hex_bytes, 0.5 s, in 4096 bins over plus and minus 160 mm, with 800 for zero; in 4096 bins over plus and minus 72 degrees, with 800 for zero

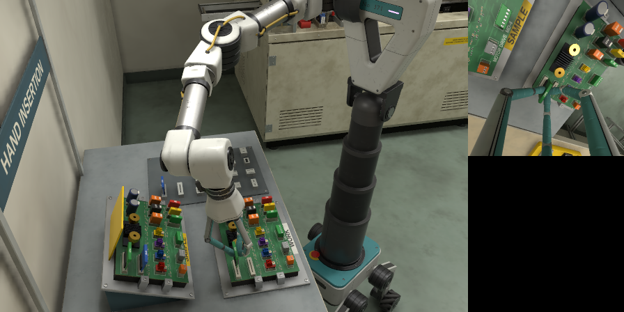R -1 806 668, 15 99 3, 97 -15 20, 1, tips 0 -7 198, 4 6 195, -5 6 195. Base. Camera 892, 0 61 79, 100 1 0

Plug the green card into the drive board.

7FA8058177F78027FDE45800800800800800800800800800800800800
